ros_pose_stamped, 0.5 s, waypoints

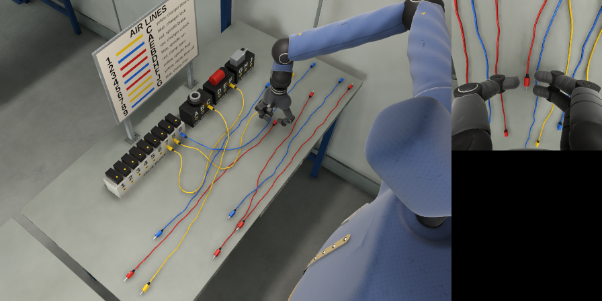R 644 -506 907, 0 1 -100, 99 15 1, 24, tips 0 -24 159, 15 22 160, -15 22 160. Base. Camera 125 410 2230, 36 -42 -83, -76 -65 0
pose: {position: {x: 0.6436, y: -0.5056, z: 0.9065}, orientation: {x: -0.651, y: -0.759, z: -0.004, w: 0.001}}
gripper: {position: 0.0237}
thumb: {thumb_x: 0.0000, thumb_y: -0.0240, thumb_z: 0.1586}
index: {index_x: 0.0152, index_y: 0.0221, index_z: 0.1598}
middle: {middle_x: -0.0152, middle_y: 0.0224, middle_z: 0.1599}
base: {forward: 0.0000, left: 0.0000, turn_left: 0.000}

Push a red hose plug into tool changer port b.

pose: {position: {x: 0.6463, y: -0.5146, z: 0.8551}, orientation: {x: -0.645, y: -0.764, z: -0.003, w: -0.002}}
thumb: {thumb_x: 0.0000, thumb_y: -0.0236, thumb_z: 0.1590}
index: {index_x: 0.0152, index_y: 0.0228, index_z: 0.1598}
middle: {middle_x: -0.0152, middle_y: 0.0221, middle_z: 0.1598}
base: {forward: 0.0002, left: 0.0000, turn_left: 0.000}
